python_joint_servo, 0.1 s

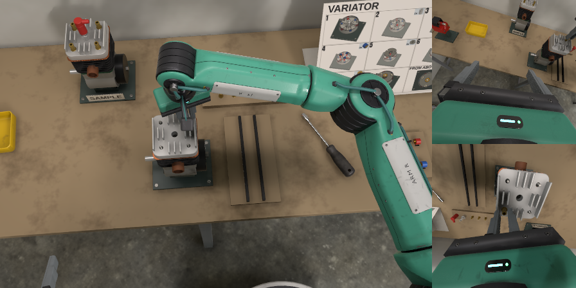R joints 98 18 -83 70 -86 102 -114, 689 -78 250, -1 -1 -100, 22 97 -1, 17. L joints 50 58 -6 124 -105 95 20, 546 351 363, 72 -29 -64, -38 -93 -1, 110. Torso joints 559. Base. Camera 305 87 1113, 31 -20 -93, -55 -83 -1
right.servo_j([1.713, 0.316, -1.454, 1.225, -1.493, 1.778, -1.991])
right.gripper.move(0.017)
left.servo_j([0.866, 1.019, -0.099, 2.170, -1.833, 1.651, 0.349])
left.gripper.move(0.110)
torso.move(0.559)
base.move(0.000, 0.000, 0.000)

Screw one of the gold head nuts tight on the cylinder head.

right.servo_j([1.706, 0.318, -1.442, 1.233, -1.505, 1.779, -2.503])
left.servo_j([0.865, 1.020, -0.099, 2.170, -1.833, 1.651, 0.349])
